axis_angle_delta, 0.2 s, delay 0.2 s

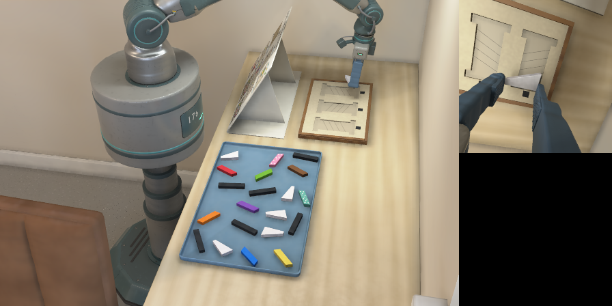R 571 441 859, -10 3 -99, -15 99 4, 54. Base. Camera 958 -1368 1992, -35 70 -63, 91 41 -5

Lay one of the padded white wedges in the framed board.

position: 0.2 1.7 -1.8; rotation: 0.64 -0.71 0.30 6.4; gripper: 5.0
base: 0.0 0.0 0.0
